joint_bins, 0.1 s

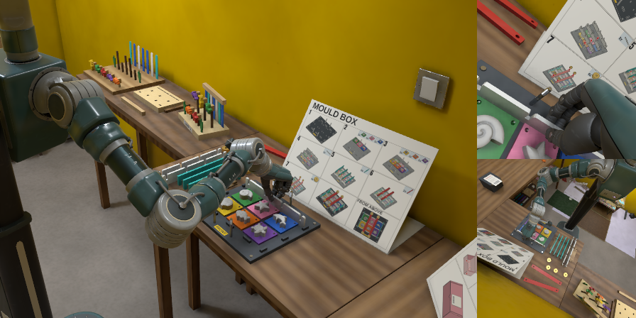R joints -11 58 7 105 39 -59 31, 478 -447 48, 4 -3 -100, 96 -29 4, 1, tips 14 39 124, 24 55 125, 6 55 125, -10 42 56, -22 42 51. Torso joints 707. Base. Camera -521 -1031 833, 71 50 -50, 59 -81 2

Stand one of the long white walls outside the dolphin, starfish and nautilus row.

128 128 128 128 128 128 128 0 128 122 130 129 130 129 128 131 129 128 128 128 128 128 128 128 128 128 128
